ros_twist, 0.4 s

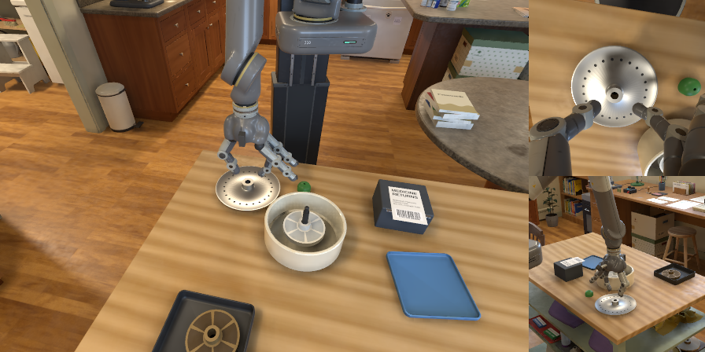R 432 -215 83, 0 1 -100, 18 98 1, 49, tips 0 -37 175, 30 124 158, 0 35 178, -30 124 157. Base. Camera 1043 -203 594, -75 4 -66, 5 100 0

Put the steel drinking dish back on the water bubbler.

twist: {linear: {x: -0.009, y: -0.006, z: -0.027}, angular: {x: 0.00, y: 0.00, z: 0.02}}
gripper: {position: 0.050}
thumb: {thumb_x: 0.000, thumb_y: 0.000, thumb_z: 0.000}
index: {index_x: 0.000, index_y: 0.000, index_z: 0.000}
middle: {middle_x: 0.000, middle_y: 0.000, middle_z: 0.000}
ring: {ring_x: 0.000, ring_y: 0.000, ring_z: -0.003}
cmd_vel: {linear: {x: 0.000, y: 0.000}, angular: {z: 0.000}}
